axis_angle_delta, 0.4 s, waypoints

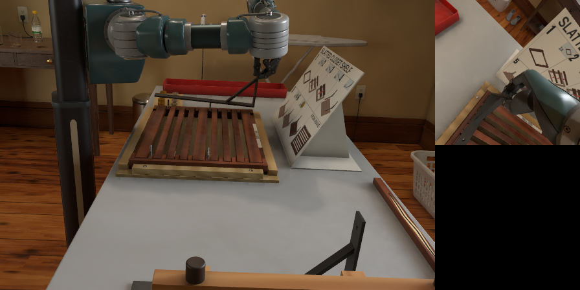R 503 -18 169, -37 13 -92, 89 -23 -39, 0, tips 16 40 124, 22 56 125, 6 55 125, -10 43 56, -22 42 51. Base. Camera -125 -1251 464, 34 86 -38, 93 -35 5

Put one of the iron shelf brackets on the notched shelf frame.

position: 0.0 0.0 -0.4; rotation: 0.41 0.87 0.28 1.7; gripper: 0.0; thumb: 0.5 3.9 -2.3; index: -0.3 -2.0 -1.0; middle: -0.1 -2.2 -1.4; ring: 0.0 -0.1 0.0; little: 0.0 0.0 0.0
